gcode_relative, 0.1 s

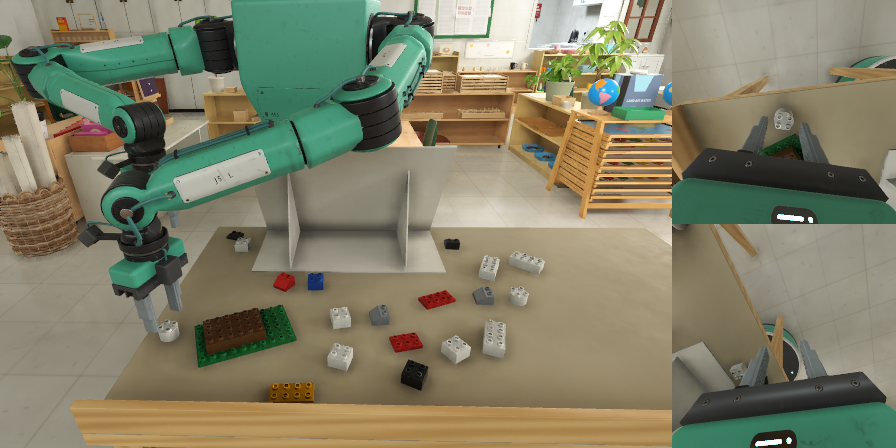R 451 -220 847, -1 0 -100, 4 -100 0, 46. L 659 -80 787, 0 0 -100, -100 8 0, 46. Base. Camera 1081 337 1211, -86 -23 -45, -25 97 -1

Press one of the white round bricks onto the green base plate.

T2 G91 G1 X-0.1 Y0.4 Z-6.7
